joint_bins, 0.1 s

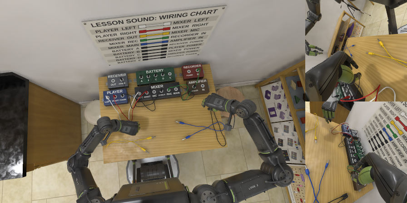R joints 76 84 -66 106 109 -68 -30, 425 -352 1077, 0 0 -100, 63 77 0, 6, tips 15 32 125, 16 61 126, 6 43 74, -10 40 66, -21 39 60. L joints 38 31 -37 115 83 -88 -69, 382 58 964, 28 -20 -94, 53 85 -2, 6, tips 15 -32 124, 15 -62 125, 6 -44 74, -10 -40 66, -22 -39 60. Torso joints 467. Base. Camera 304 -44 1965, 21 -3 -98, -13 -99 0

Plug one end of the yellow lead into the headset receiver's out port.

128 128 128 128 128 128 128 16 128 128 128 128 128 128 128 128 128 128 128 128 128 128 128 121 129 129 129 135 132 101 17 128 128 128 128 128 128 128 128 128 128 128 128 128 128 128 128 128 128 128
